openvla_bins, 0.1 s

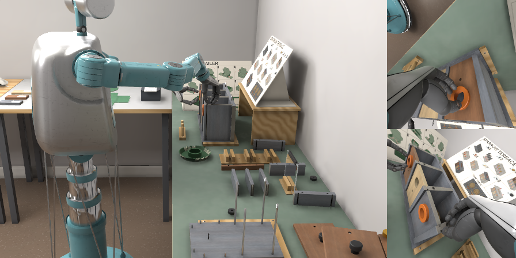R 78 -129 1936, -1 93 36, 80 -20 56, 15, tips 15 31 124, 24 61 125, 6 61 125. L 15 -180 2240, 100 0 5, 0 -99 15, 26, tips 15 -27 124, 24 -67 125, 6 -67 124. Base. Camera 788, 2 -93 -36

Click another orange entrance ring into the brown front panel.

128 128 128 128 128 128 40 128 128 128 128 128 128 128 128 128 128 128 128 128 128 128 86 128 129 128 128 127 128 128 127 128 128 128 128
